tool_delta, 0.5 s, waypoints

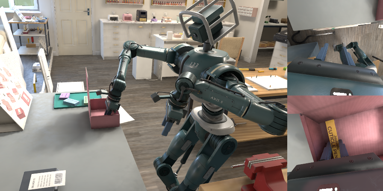R -175 661 1191, -33 94 -10, -26 1 97, 23. L 105 474 808, -24 95 20, 6 -19 98, 44. Base. Camera 688, 2 39 92, 100 -5 0

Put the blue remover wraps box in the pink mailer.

R499500502500500500513 L500500501 B500500499
